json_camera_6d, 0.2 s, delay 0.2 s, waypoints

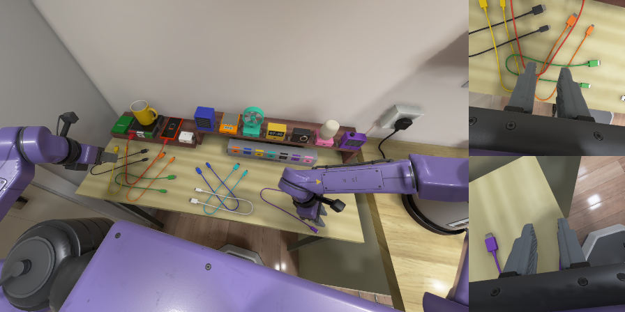R 284 204 582, 57 64 51, -41 76 -49, 28. L -407 4 569, 7 12 99, 99 13 -9, 28. Base. Head 16 57. Camera 678, 0 -54 -84
{"right": {"position": [0.284, 0.204, 0.582], "rotation": [0.706, -0.073, -0.704, -0.414, 0.765, -0.494], "gripper": 0.028}, "left": {"position": [-0.407, 0.004, 0.569], "rotation": [0.142, -0.984, 0.112, 0.987, 0.133, -0.085], "gripper": 0.028}, "base": [0.000, 0.000, 0.000], "head": [0.279, 0.999]}

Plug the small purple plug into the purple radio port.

{"right": {"position": [0.266, 0.210, 0.589], "rotation": [0.590, -0.038, -0.806, -0.566, 0.693, -0.447], "gripper": 0.028}, "left": {"position": [-0.407, 0.004, 0.570], "rotation": [0.141, -0.984, 0.109, 0.988, 0.132, -0.085], "gripper": 0.028}, "base": [0.000, 0.000, 0.000], "head": [0.279, 0.999]}
